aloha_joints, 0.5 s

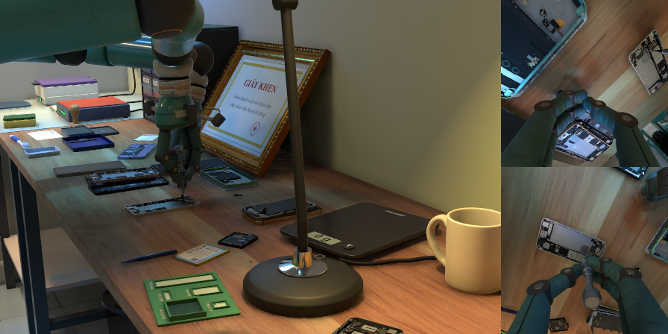R joints 119 51 -92 100 96 -74 48, 501 -77 67, 1 0 -100, 90 44 0, 4, tips 0 -10 145, 12 11 146, -12 12 146. L joints 104 39 -73 67 -78 90 -89, 549 66 34, -28 -12 -95, -70 -65 29, 0, tips 0 6 145, 12 -4 146, -12 -3 146. Torso joints 381. Base. Camera 71 -1256 391, 43 87 -25, 89 -45 -2
[1.807, 0.684, -1.281, 1.167, -1.366, 1.565, -1.548, 0.00, 0.000, 0.006, 0.145, 0.012, -0.004, 0.146, -0.012, -0.003, 0.146, 2.073, 0.894, -1.612, 1.753, 1.683, -1.295, 0.831, 0.03, 0.000, -0.010, 0.145, 0.012, 0.011, 0.146, -0.012, 0.012, 0.146, 0.381, 0.000, 0.000, 0.000]

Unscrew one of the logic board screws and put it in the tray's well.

[1.805, 0.683, -1.281, 1.164, -1.366, 1.565, -1.550, 0.00, 0.000, 0.004, 0.144, 0.012, -0.002, 0.145, -0.012, -0.002, 0.146, 2.042, 0.897, -1.580, 1.747, 1.667, -1.317, -0.113, 0.00, 0.000, 0.009, 0.136, 0.012, -0.003, 0.140, -0.012, -0.005, 0.138, 0.381, 0.000, 0.000, 0.000]
